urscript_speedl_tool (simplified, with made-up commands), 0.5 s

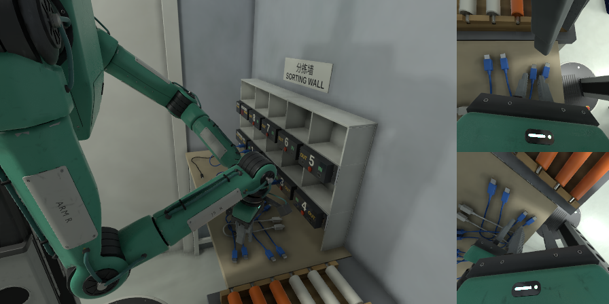R 48 486 522, -11 99 5, -47 0 -88, 38. L 55 559 582, 4 82 -58, -100 0 -7, 22. Base. Camera 605, 0 42 91, 100 -1 0

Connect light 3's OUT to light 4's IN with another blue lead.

right: speedl(in_tool([0.000, 0.000, 0.000, 0.00, 0.00, 0.00]), a=5)
right: rq_move(167)
left: speedl(in_tool([-0.011, 0.001, 0.057, 0.04, -0.02, -0.06]), a=5)
left: rq_move(204)
set_base([0.000, 0.000, 0.000])
